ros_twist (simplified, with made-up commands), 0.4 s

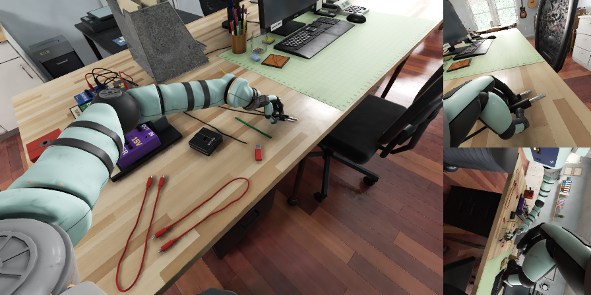R 442 -366 270, 73 23 -65, -30 95 0, 14, tips 14 21 90, 14 58 92, 5 37 62. L 680 134 30, -6 -56 -83, -99 10 0, 2, tips 14 -28 90, 15 -49 91, 6 -36 55. Base. Head 28 38. Camera 188 39 484, 53 36 -76, 45 -89 -11

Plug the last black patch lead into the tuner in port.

right_twist: {linear: {x: 0.000, y: 0.000, z: 0.000}, angular: {x: 0.00, y: 0.00, z: 0.00}}
right_gripper: {position: 0.014}
right_thumb: {thumb_x: 0.000, thumb_y: 0.000, thumb_z: 0.000}
right_index: {index_x: 0.000, index_y: 0.000, index_z: 0.000}
right_middle: {middle_x: 0.000, middle_y: 0.000, middle_z: 0.000}
left_twist: {linear: {x: 0.000, y: -0.001, z: 0.202}, angular: {x: 0.00, y: 0.00, z: 0.00}}
left_gripper: {position: 0.000}
left_thumb: {thumb_x: 0.001, thumb_y: -0.002, thumb_z: -0.003}
left_index: {index_x: 0.002, index_y: 0.004, index_z: -0.004}
left_middle: {middle_x: 0.000, middle_y: -0.003, middle_z: -0.003}
cmd_vel: {linear: {x: 0.000, y: 0.000}, angular: {z: 0.000}}
head: {pan: 0.00, tilt: 0.00}
